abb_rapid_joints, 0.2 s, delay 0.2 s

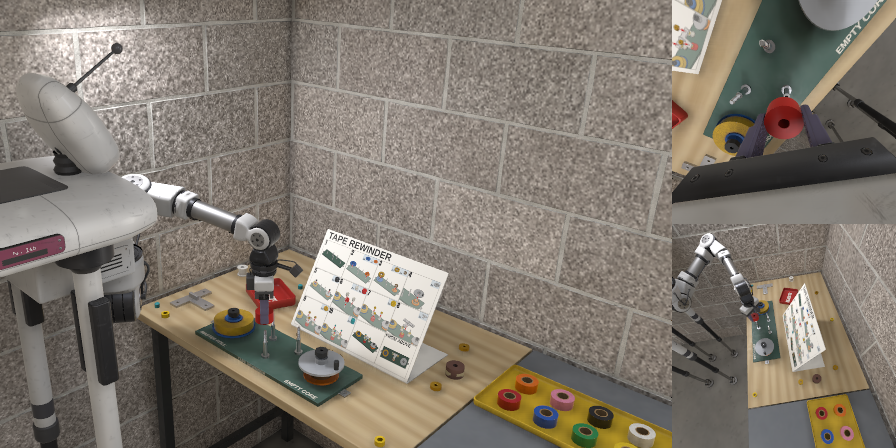R joints -56 109 90 126 75 79 -27, 623 -56 139, 1 1 -100, -66 -75 -1, 46. Torso joints 642. Base. Camera -405 -1215 996, 69 62 -36, 68 -74 3
MoveAbsJ [-55.9,109.2,89.7,126.0,74.6,79.2,-27.2], vmax, fine, tool0;
g_MoveTo 46.1;
Set_torso [641.9];
Set_base [0.0,0.0,0.0];

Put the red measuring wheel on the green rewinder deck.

MoveAbsJ [-55.4,109.1,89.7,126.4,74.5,78.7,-28.9], vmax, fine, tool0;
g_MoveTo 36.1;
